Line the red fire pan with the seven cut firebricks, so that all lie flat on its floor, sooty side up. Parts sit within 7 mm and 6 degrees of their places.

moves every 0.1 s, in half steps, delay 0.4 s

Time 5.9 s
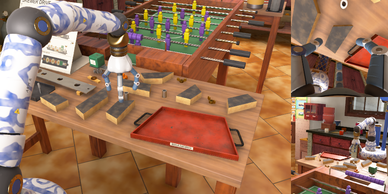C532 R476634467500600500589500455095t500444646i548528646m452528646e434551400

R499530497
R498524499t500504500i497498500m503498500
R498518499t500509500i492495500m508495500
R500512500t500512500i489494500m511494500
Rt500512500i489494500m511494500
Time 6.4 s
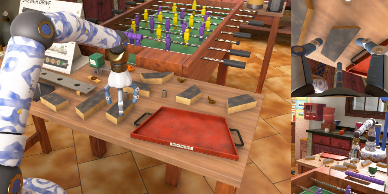C532 R475647466500600499590500456095t500444646i548528646m452528646e435554403

R500502500t500502500i498498500m503498500
R500502500t500506499i493494499m507494499
Rt500511498i487490497m513490497
Rt500513498i486489497m514490497
Rt500517498i485488497m514489497
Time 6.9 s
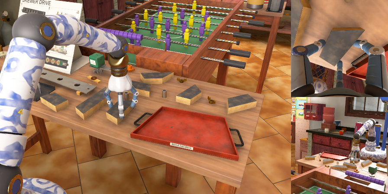C532 R475649466500600500590500456079t500451647i540525646m460524646e435554403

Ri487488497
Rt500516498m510489498
R500500500i488487497
R500494500
R500486500i489486497m510488497
R500470500
R503456499500502500500i490486497m509488497
R513452497500510500500
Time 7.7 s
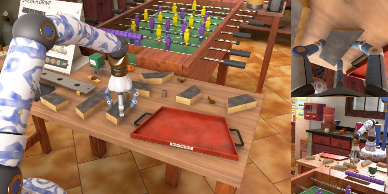C532 R475650466500600500590500456073t500452646i536523646m465523646e435554403

R525456495500522500500
R547468492500542500500
R566478489501558498500i491487497m508488497
R582486483501570498500
R587488483500576500500
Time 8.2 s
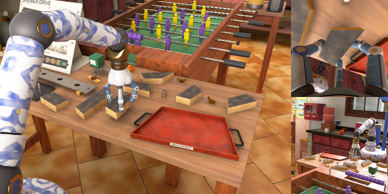C532 R477641466500600500588500452073t500451647i537522646m464522646e435552401

R589492482500578500500i492486497m507488497
R589496482501578498500
R589500482501578498500m506488498
R587504483501578498500
R580510484499570497500
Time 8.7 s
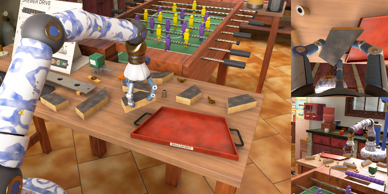C532 R496636462499600500547500412073t500451647i537522646m464521646e444558403

R567510487499558497500
R545506491500538500500
R522502496502520501500
R507500499501508498500
hold
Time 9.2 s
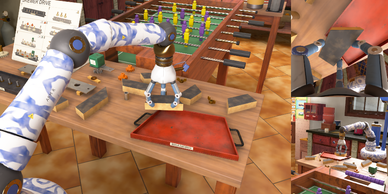C532 R518637458500600500482500402073t500450647i537521646m464521646e457569406

R500498500
hold
hold
hold
R501506498504498502500i492487498m505488498
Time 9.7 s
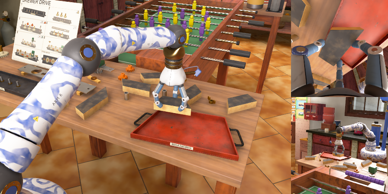C532 R522638457500600500468500405073t500450647i537521646m464521646e459571406

R500514496505498503500
R500522496504498500500
R500524500503498499500
R500524500
R500522500
R498518504
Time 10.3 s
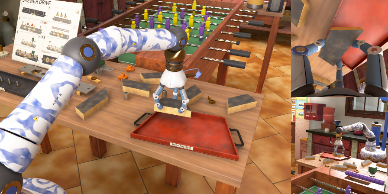C532 R523641456499600502469502405073t500450647i537521646m464520646e459570405

R496516507
R498512504
R499508502
R499504502
hold
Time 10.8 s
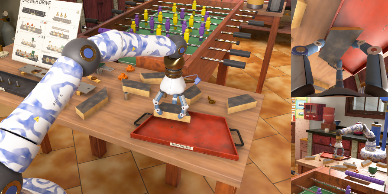C532 R522647457500600503470502405073t500450647i537521646m464520646e459572406

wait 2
R499500502t500509499i496494499m503495499
Rt500499500i499500500m500500501
Ri501500500m499500500
R500502500t500499500i502500500m498500500
Rt500498500i502500500m497500500
Rt500497500i503500500m497501500
Rt500492500i511505500m487506500
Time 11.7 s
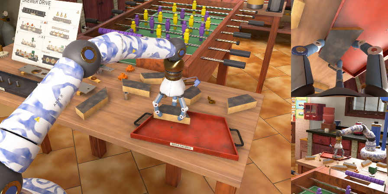C532 R522649457500600503470502405076t500448647i538523647m464522647e459572407

R500498500t500495500i513506500m486507500
R500492500t500498500i509505500m491505500
R500482500t500503500i502502500m498501500
R497472501i499500500
R490466502500494500500t500502500
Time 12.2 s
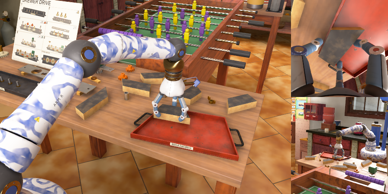C532 R522649458499600503470502405095t500442647i547527647m453527647e459572407

R470468507500480500500i499499500m501500500
R444474514500462500500
R412476523498438499500
R386476530498422499500
R374478533498414499500
